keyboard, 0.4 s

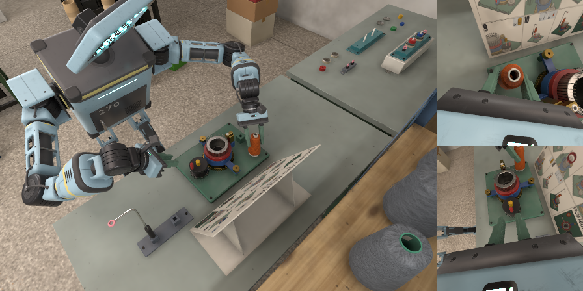R -186 707 501, 53 71 47, 65 1 -76, 23. L 108 809 651, 11 78 -61, -98 0 -18, 42. Base. Camera 1750, -3 78 62, 100 4 0

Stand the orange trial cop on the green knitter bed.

L> f5 x1
